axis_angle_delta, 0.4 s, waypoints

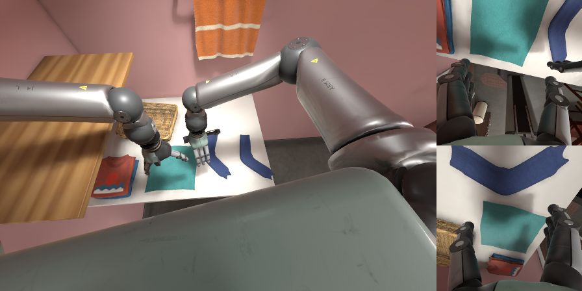R 468 -4 147, 5 7 -100, -99 -14 -6, 126, tips 0 -75 145, 23 74 147, 0 74 147, -23 74 147. L 391 127 228, 0 0 -100, 0 -100 0, 126, tips 0 76 145, 23 -74 147, 0 -74 147, -23 -74 147. Base. Camera 120 -15 793, 47 -11 -88, -24 -97 0

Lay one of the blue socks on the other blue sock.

right position: -0.7 -2.7 0.0; rotation: -0.67 0.57 -0.48 5.9; thumb: 0.0 0.0 0.0; index: 0.0 0.0 0.0; middle: 0.0 0.0 0.0; ring: 0.0 0.0 0.0
left position: 0.0 0.0 0.0; rotation: 0.73 0.68 0.10 0.1
base: 0.0 0.0 0.0
